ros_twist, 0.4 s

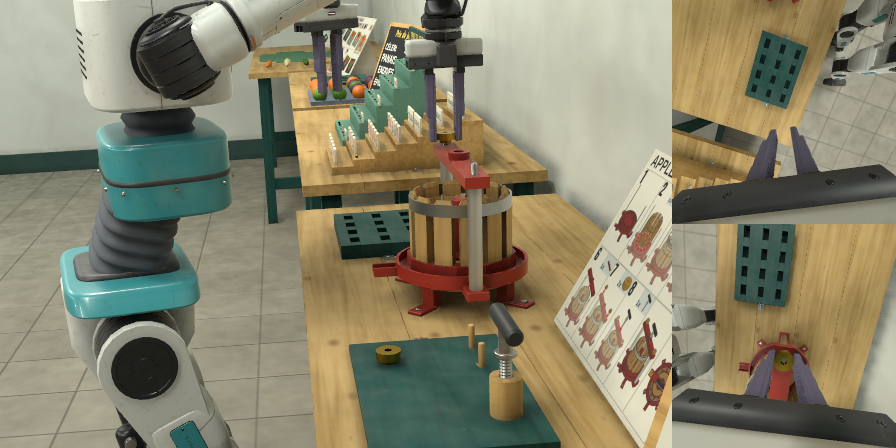R 540 6 253, 0 0 -100, 97 -26 0, 33. L 450 400 304, 0 0 -100, -97 -23 0, 25. Base. Camera -140 -1562 554, 28 93 -26, 95 -30 -5

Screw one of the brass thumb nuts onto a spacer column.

right_twist: {linear: {x: 0.000, y: 0.000, z: 0.000}, angular: {x: 0.00, y: 0.00, z: 0.00}}
right_gripper: {position: 0.056}
left_twist: {linear: {x: 0.000, y: 0.000, z: 0.000}, angular: {x: 0.00, y: 0.00, z: 0.00}}
left_gripper: {position: 0.025}
cmd_vel: {linear: {x: 0.000, y: 0.000}, angular: {z: 0.000}}
